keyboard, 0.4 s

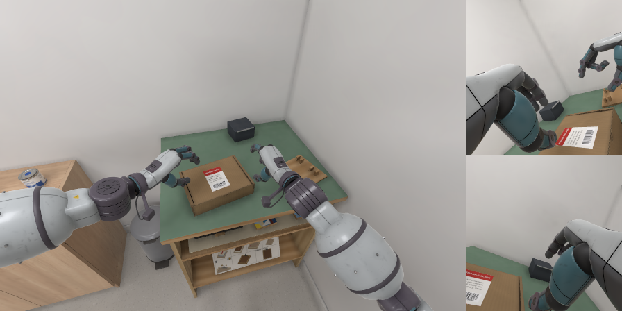R 81 514 532, -34 72 60, -11 -67 73, 53, tips 21 8 153, 21 108 155, 8 54 93. L -148 498 480, 42 74 52, -36 67 -65, 50, tips 22 -22 153, 30 -93 155, 6 -93 155. Base. Head -3 42. Camera 1548, 0 67 74, 100 0 0

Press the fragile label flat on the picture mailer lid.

R> x1 L> a1 x1
